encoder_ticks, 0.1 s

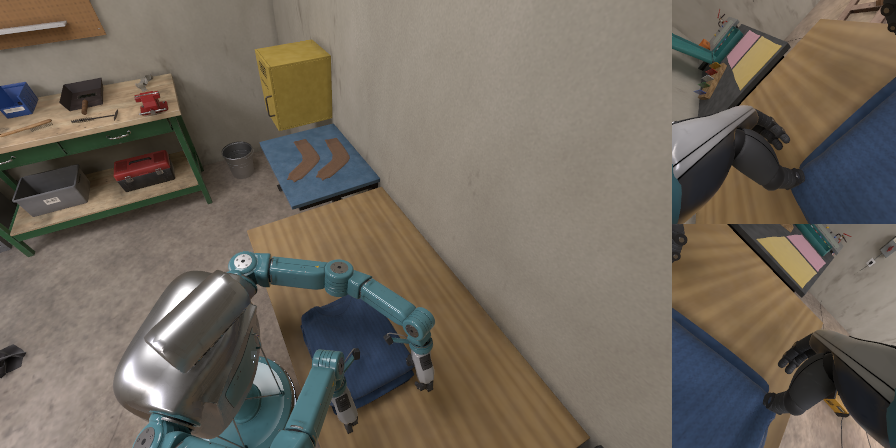R joints 130 9 -113 102 96 -89 142, 491 -46 892, -11 16 -98, 56 -80 -19, 44, tips 16 17 124, 21 76 125, 4 76 125. L joints 101 12 -73 45 86 -75 -24, 685 91 889, -11 16 -98, -56 80 19, 44, tips 15 -17 125, 21 -77 125, 4 -76 125. Torso joints 178. Base. Camera 527 -250 1924, -15 65 -75, 98 20 -2
3530,2147,768,3210,3141,1041,3667,44,16,17,124,21,76,125,4,76,125,3198,2182,1214,2562,3031,1196,1778,44,15,-17,125,21,-77,125,4,-76,125,178,0,0,2048

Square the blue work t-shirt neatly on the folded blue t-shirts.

3528,2146,766,3210,3139,1043,3669,44,16,16,124,21,76,125,4,77,125,3195,2183,1214,2563,3030,1198,1778,45,15,-16,124,21,-77,125,4,-76,125,178,0,0,2048
